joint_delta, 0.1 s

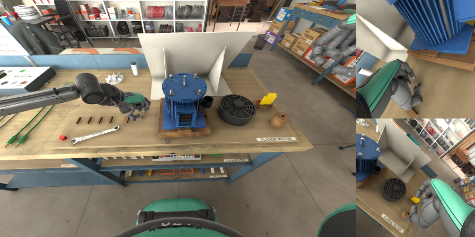R joints 150 96 -102 128 96 -90 25, 378 -331 276, 0 1 -100, 98 17 0, 11, tips 17 29 106, 17 66 108, 6 43 74, -10 41 66, -21 39 60. L joints 93 64 -96 121 67 -48 27, 478 140 24, 0 0 -100, -80 60 0, 10, tips 17 -29 106, 18 -65 107, 6 -43 74, -10 -40 66, -21 -39 60. Torso joints 227. Base. Head -2 43. Camera 144 -3 411, 63 -2 -78, -3 -100 0

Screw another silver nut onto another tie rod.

R500500500500500500500501t500500500i500500500m500500500r500500500l500500500 L486497494491493516488501t500500500i500500500m500500500r500500499l500501500 B500500500
